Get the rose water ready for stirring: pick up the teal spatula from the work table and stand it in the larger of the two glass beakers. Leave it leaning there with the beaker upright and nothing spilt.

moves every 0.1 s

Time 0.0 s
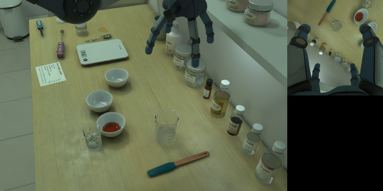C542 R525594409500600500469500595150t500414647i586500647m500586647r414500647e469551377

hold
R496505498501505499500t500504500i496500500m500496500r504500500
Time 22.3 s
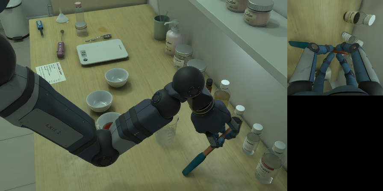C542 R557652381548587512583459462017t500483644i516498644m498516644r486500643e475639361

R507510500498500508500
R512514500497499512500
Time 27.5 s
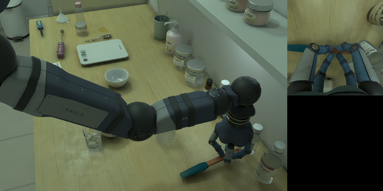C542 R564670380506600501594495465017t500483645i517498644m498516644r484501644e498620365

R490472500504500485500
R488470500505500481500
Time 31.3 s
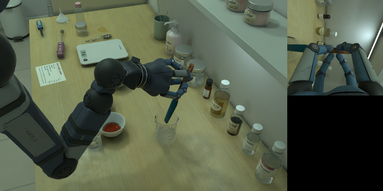C542 R529626410577544547563434459017t500483645i517498644m498516644r484501644e447650359

R493532495
R494528496
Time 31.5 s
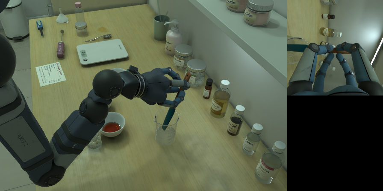C542 R528633409577544547563434459017t500483645i517498644m498516644r484501644e440651354

R496518499501499499500
R498512499500500500500
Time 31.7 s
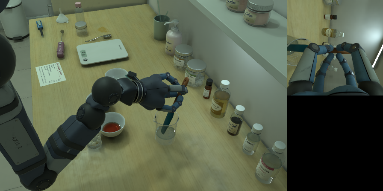C542 R527636409577543548563434459017t500483645i517498644m498516644r484501644e436651352

R498512498
R498511498
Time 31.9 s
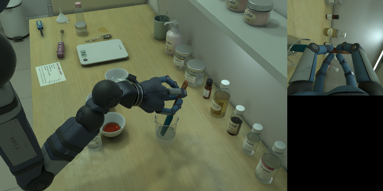C542 R527639408576544547563434459017t500483645i517498644m498516644r484501644e434651351

R497510498
R498509499
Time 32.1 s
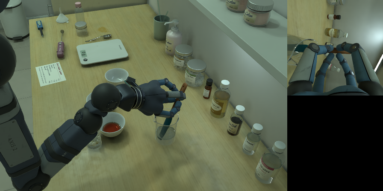C542 R526641408576544547563434459017t500483645i517498644m498516644r484501644e432651349

R499506499
hold
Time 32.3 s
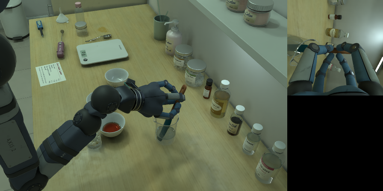C542 R526642408576544547563434459017t500483645i517498644m498516644r484501644e431651349

hold
hold
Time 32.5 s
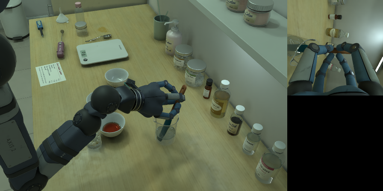C542 R526642408576544547563434459017t500483645i517498644m498516644r484501644e431651349

Ri497502499m502498499r503499499
Rt500497500i502502500m502503500r497499500
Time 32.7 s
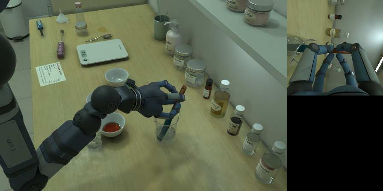C542 R526642408576544547563434459017t500483645i517498644m498516644r484501644e431651349

Rt500491502i509502502m502510502r490499502
Rt500489502i512502502m501513502r487499502
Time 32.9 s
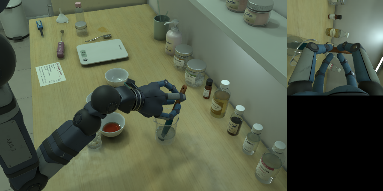C542 R526642408576544547563434459027t500478646i521500645m500521645r479500645e431651349

Rm500511502
Rm500506501
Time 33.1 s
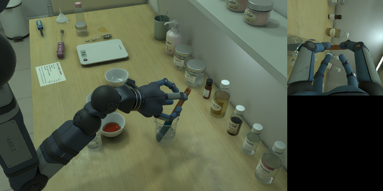C542 R526642408576544547563434459039t500472646i528500646m500528646r472500646e431651349

Rt500498500
hold
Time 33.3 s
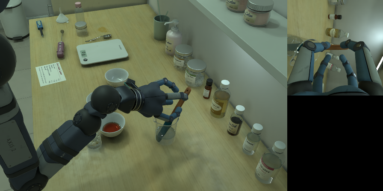C542 R526642408576544547563434459041t500471646i529500646m500529646r471500646e431651349

R498499499
R494496496
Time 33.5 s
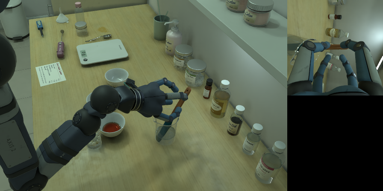C542 R525641407577544547563434459042t500471646i529500647m500529646r471500646e430651348

R490494494
R490493493e500499498
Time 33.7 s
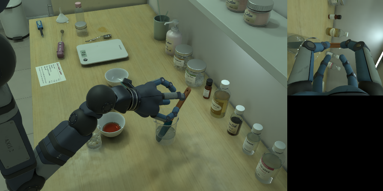C542 R523640406576544547563434459042t500471646i529500647m500529646r471500646e429651348

R493496495e498500496
R496499498e510500504
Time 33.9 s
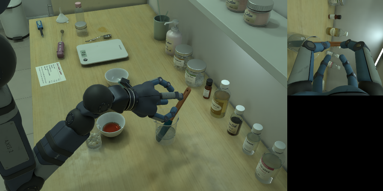C542 R522639405576544547563434459042t500471646i529500647m500529646r471500646e428652347

Re512499506
Re513500507
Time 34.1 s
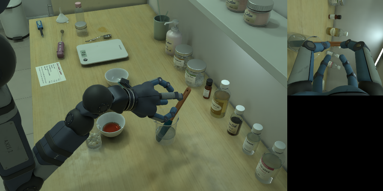C542 R522639405576544547563434459042t500471646i529500647m500529646r471500646e428652347

Re513500507
R499500500
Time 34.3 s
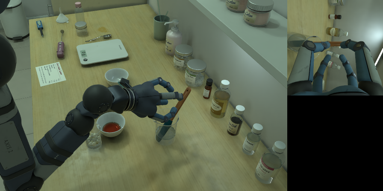C542 R522639405576544547563434459042t500471646i529500647m500529646r471500646e428652347

hold
hold
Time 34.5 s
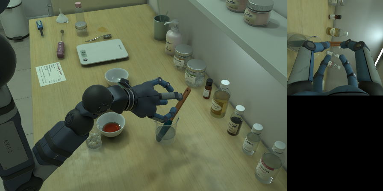C542 R522639405576544547563434459042t500471646i529500647m500529646r471500646e428652347

R500496500e500496500
R500489500e500489500
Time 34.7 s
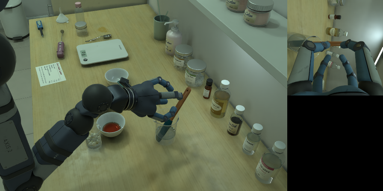C542 R522638405576544547563434459042t500471646i529500647m500529646r471500646e428651347

R500481500e501482500
R500476500e502479501
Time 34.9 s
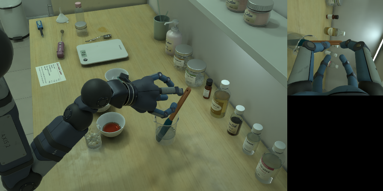C542 R522633405576544547563434459042t500471646i529500647m500529646r471500646e428647347

R500473500e504479502
R500476500e502479501
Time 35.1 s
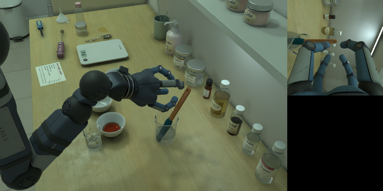C542 R522627405576544547563434459042t500471646i529500647m500529646r471500646e429643347

R500480500e500479499
R500480500e500479499
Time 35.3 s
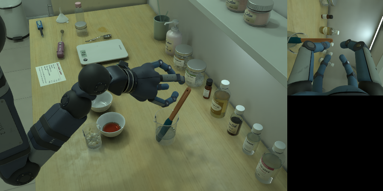C542 R522623405576544547563434459042t500471646i529500647m500529646r471500646e429638348

R500480500e499479499
R500479500e500479500
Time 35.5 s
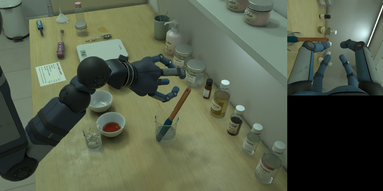C542 R522618405576544547563434459042t500471646i529500647m500529646r471500646e429633348

R500480500e500480500
R500480500e500480500
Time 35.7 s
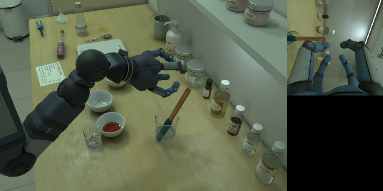C542 R522614405576544547563434459042t500471646i529500647m500529646r471500646e429629348

R500482500e498480499
R500487500e495479496
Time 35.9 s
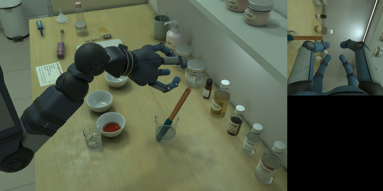C542 R522611405576544547563434459042t500471646i529500647m500529646r471500646e429625347

hold
hold
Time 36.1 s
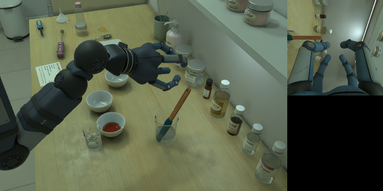C542 R522610405576544547563434459042t500471646i529500647m500529646r471500646e428621347

hold
R500498500
